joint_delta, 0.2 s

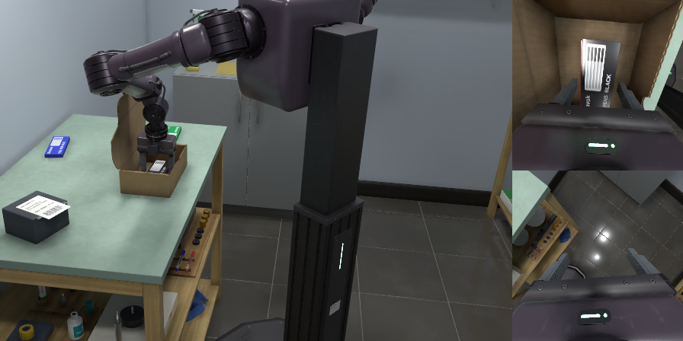R joints 17 131 -62 133 -15 -6 -64, 319 -481 1047, 41 -10 -91, -16 -99 4, 110. L joints 64 37 -97 92 -60 -23 -94, 451 137 852, 9 -6 -99, -79 -61 -4, 76. Torso joints 852. Base. Camera -903 1128 1652, 62 -66 -43, -71 -70 4

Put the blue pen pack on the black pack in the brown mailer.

R500501499500501500500500 L538525528566431511552510 B500500500
